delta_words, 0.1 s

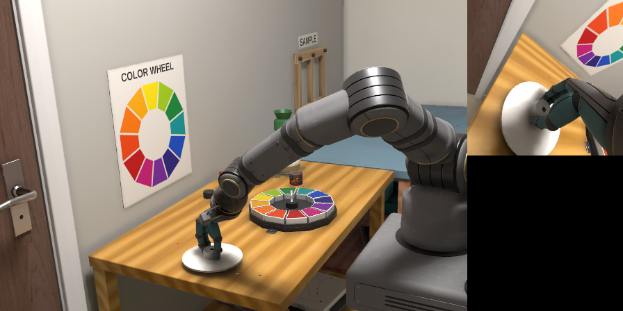R -78 526 1060, 0 100 0, -56 0 83, 28, tips 13 17 104, 18 57 105, 3 58 105. Base. Camera 552, -2 29 96, 100 6 0

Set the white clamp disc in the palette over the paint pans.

R right 7 up 38 away 27 ccw 3 close 15t501517496i499488497m500493498
